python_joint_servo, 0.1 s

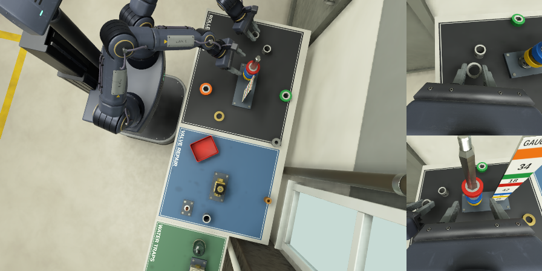R joints -79 60 -43 89 -22 27 68, 511 147 156, 71 1 -71, 1 -100 0, 72. L joints 51 32 35 109 -78 5 29, 553 331 73, 68 -16 -71, -23 -97 0, 34. Torso joints 464. Base. Camera 451 -285 1252, -2 9 -100, 97 23 0
right.servo_j([-1.371, 1.047, -0.758, 1.559, -0.392, 0.473, 1.186])
right.gripper.move(0.072)
left.servo_j([0.883, 0.552, 0.612, 1.910, -1.366, 0.086, 0.500])
left.gripper.move(0.034)
torso.move(0.464)
base.move(0.000, 0.000, 0.000)

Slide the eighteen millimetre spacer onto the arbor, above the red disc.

right.servo_j([-1.426, 1.007, -0.798, 1.691, -0.364, 0.352, 1.115])
right.gripper.move(0.078)
left.servo_j([0.913, 0.489, 0.721, 1.921, -1.264, 0.177, 0.474])
left.gripper.move(0.029)
